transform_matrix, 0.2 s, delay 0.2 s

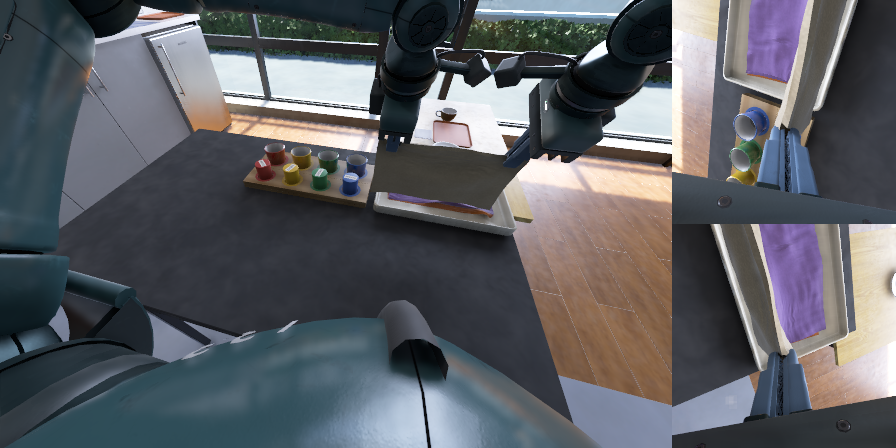R 504 -187 963, 40 0 -92, 92 0 40, 2. L 504 14 963, 41 0 -91, -91 1 -41, 2. Base. Head 14 49. Camera 105 19 1177, 64 16 -75, 25 -97 0
right matrix: -0.001 0.917 0.400 0.504 1.000 0.001 -0.001 -0.187 -0.001 0.400 -0.917 0.963; gripper: 0.002
left matrix: -0.010 -0.913 0.407 0.504 -1.000 0.013 0.004 0.014 -0.009 -0.407 -0.914 0.963; gripper: 0.002
base: 0.000 0.000 0.000
head: 0.250 0.850

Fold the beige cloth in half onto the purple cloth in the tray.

right matrix: -0.002 0.865 0.502 0.568 1.000 0.003 -0.002 -0.217 -0.003 0.502 -0.865 0.962; gripper: 0.000
left matrix: -0.008 -0.860 0.510 0.568 -1.000 0.010 0.001 -0.015 -0.006 -0.510 -0.860 0.963; gripper: 0.001
head: 0.253 0.849
